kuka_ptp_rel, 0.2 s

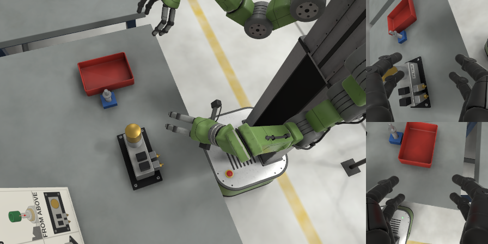R joints 35 -36 64 102 69 -126 98, 445 -331 172, 58 9 -81, 21 -98 4, 90, tips 18 -56 147, 18 51 147, -18 51 147, -18 -51 147. L joints 5 -15 30 112 89 -129 36, 458 63 143, 32 -64 -70, -81 21 -55, 90, tips 18 56 147, 18 -50 147, -18 -50 147, -18 50 147. Torso joints 742. Base. Camera 652 389 966, -21 -37 -91, -94 33 9

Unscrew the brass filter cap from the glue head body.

R: PTP_REL {A1 -8.53, A2 4.92, A3 -2.50, A4 -0.76, A5 -6.81, A6 3.15, A7 6.28}
R: GRIP(74.1)
R: SET_thumb({thumb_x 0.0, thumb_y 5.2, thumb_z 0.0})
R: SET_index({index_x 0.0, index_y -6.9, index_z -0.1})
R: SET_middle({middle_x 0.0, middle_y -6.9, middle_z -0.1})
R: SET_ring({ring_x 0.0, ring_y 6.9, ring_z 0.0})
L: PTP_REL {A1 -2.74, A2 4.36, A3 2.76, A4 -4.52, A5 0.92, A6 -6.95, A7 -11.43}
L: GRIP(78.3)
L: SET_thumb({thumb_x 0.0, thumb_y -5.9, thumb_z 0.0})
SET_torso({t1 0.9})
